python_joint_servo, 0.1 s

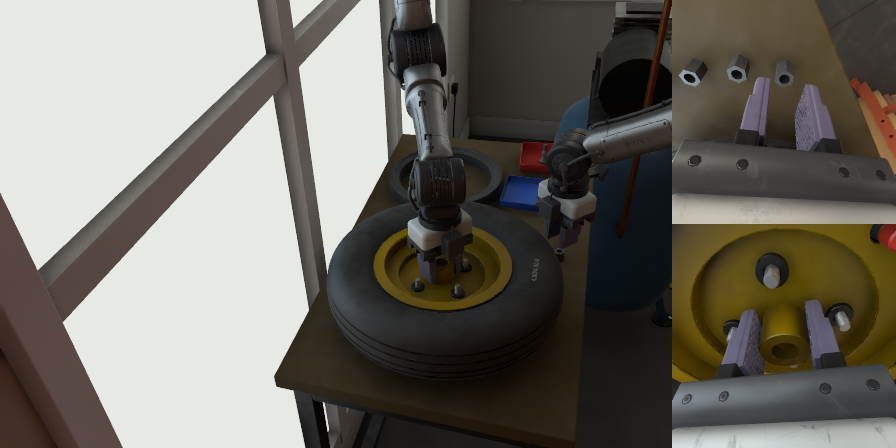R joints -2 -5 -18 81 -5 -81 -26, 353 -89 103, 0 0 -100, -71 71 0, 38. L joints 32 24 -116 92 22 -59 60, 163 100 62, 0 0 -100, 69 72 0, 26. Torso joints 656. Camera 1198 94 837, -74 -32 -59, -33 94 -10
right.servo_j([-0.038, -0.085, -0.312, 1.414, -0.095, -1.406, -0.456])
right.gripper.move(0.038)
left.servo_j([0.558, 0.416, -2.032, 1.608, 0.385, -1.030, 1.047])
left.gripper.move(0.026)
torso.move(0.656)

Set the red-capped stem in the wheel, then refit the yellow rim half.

right.servo_j([-0.033, -0.087, -0.313, 1.407, -0.094, -1.404, -0.456])
right.gripper.move(0.053)
left.servo_j([0.549, 0.407, -2.030, 1.573, 0.386, -1.008, 1.039])
